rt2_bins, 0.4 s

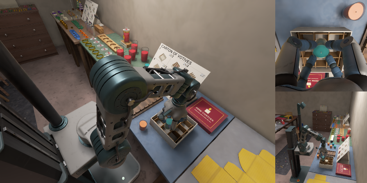R 375 -224 127, 0 0 -100, 75 66 0, 39, tips 0 -27 157, 28 0 156, 0 31 157, -31 0 157. Base. Camera 18 -337 694, 48 49 -73, 74 -67 4

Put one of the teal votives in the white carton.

0 128 128 101 129 126 127 216 128 128 128 128 128 128 128 128 128 128 128 128 128 128 128
